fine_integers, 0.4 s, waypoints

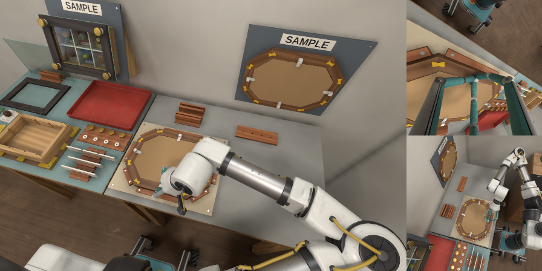R 379 -43 893, 11 44 -89, -5 90 44, 4, tips 0 -5 197, 11 5 199, -9 4 199. Base. Camera 186 -238 1583, 53 13 -84, 25 -97 1
37887,-4332,89292,-326,29444,6891,436,0,-461,19707,1079,466,19880,-869,354,19866,0,0,0

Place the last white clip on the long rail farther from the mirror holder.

37904,-4336,89291,-322,29440,6889,875,0,-752,19755,1294,621,19912,-1083,503,19901,-9,13,-2
